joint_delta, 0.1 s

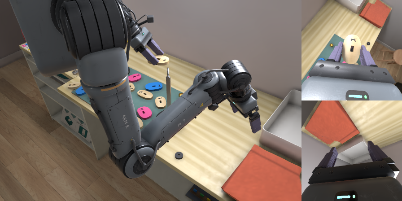R joints -2 6 -15 113 28 -90 -12, 468 -215 286, 34 0 -94, 0 100 0, 94. L joints 42 80 -91 143 -8 -37 -116, 319 178 349, 50 -43 -75, -66 -75 0, 53. Torso joints 746. Base. Camera -22 -716 948, 24 72 -65, 93 -37 -7

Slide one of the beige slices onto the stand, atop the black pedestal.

L531437523470417502547490 B500500500
